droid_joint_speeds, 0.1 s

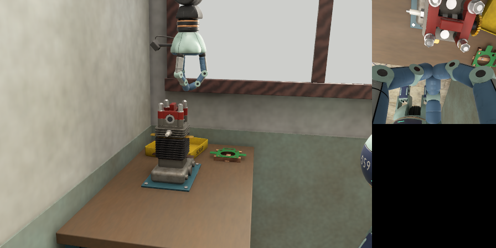R joints 15 32 83 1 59 106, 538 -145 278, -1 0 -100, -52 -86 1, 0, tips 0 -10 141, 6 3 140, -6 2 140. Torso joints 299. Base. Camera 520 792 411, 2 -97 -25, -100 -3 1

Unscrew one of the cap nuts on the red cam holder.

[-0.05, 0.13, -0.16, -0.02, 0.02, 1.72, 0.93, 0.000, -0.119, 0.065, 0.170, 0.088, 0.087, -0.172, 0.098, 0.087, 0.000, 0.000, 0.000, 0.00]
